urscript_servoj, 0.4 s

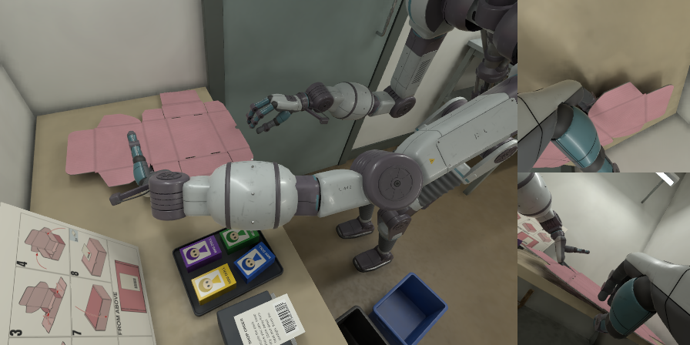R joints 10 9 -4 127 -2 -22 9, 632 -178 828, 76 7 -64, 64 6 77, 26, tips 21 35 154, 30 81 154, 6 81 154. L joints 88 10 -42 37 97 -64 103, 1007 -47 895, 24 -96 12, -3 12 99, 119, tips 22 14 152, 30 -133 152, 6 -131 155. Torso joints 433. Base. Camera 892 565 1474, -24 -62 -75, -96 28 7
servoj([0.1809, 0.1500, -0.0662, 2.2175, -0.0332, -0.3877, 0.1490]) # right
rq_move(200) # right
set_thumb([0.021, 0.035, 0.154]) # right
set_index([0.030, 0.081, 0.154]) # right
set_middle([0.006, 0.081, 0.154]) # right
servoj([1.5393, 0.1662, -0.7272, 0.6397, 1.6982, -1.1221, 1.8058]) # left
rq_move(0) # left
set_thumb([0.022, 0.014, 0.152]) # left
set_index([0.030, -0.133, 0.152]) # left
set_middle([0.006, -0.131, 0.155]) # left
set_torso([0.433])
set_base([0.000, 0.000, 0.0000])

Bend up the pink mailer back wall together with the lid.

servoj([0.3291, 0.0728, -0.1199, 2.1662, -0.0815, -0.4799, 0.1230]) # right
rq_move(218) # right
set_thumb([0.022, 0.041, 0.153]) # right
set_index([0.030, 0.077, 0.154]) # right
set_middle([0.006, 0.078, 0.154]) # right
servoj([1.5384, 0.1637, -0.7237, 0.6331, 1.7015, -1.1209, 1.7980]) # left
set_index([0.030, -0.130, 0.153]) # left
set_middle([0.006, -0.132, 0.154]) # left
set_base([0.000, 0.000, 0.0002])
